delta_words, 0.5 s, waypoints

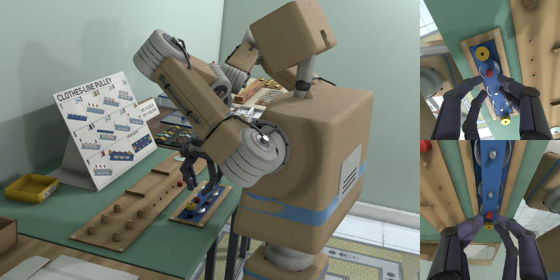R 30 562 1274, -13 91 -40, 95 0 -31, 23, tips 0 -20 146, 0 20 147. L 18 564 1245, 0 100 0, -84 0 55, 26, tips 0 22 146, 0 -21 146. Base. Camera 635, 3 32 95, 100 -9 0

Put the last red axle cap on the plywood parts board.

R down 12 cw 1 close 16t500508500i500491500 L right 1 down 25 open 1t500500500i500500501 B500500500
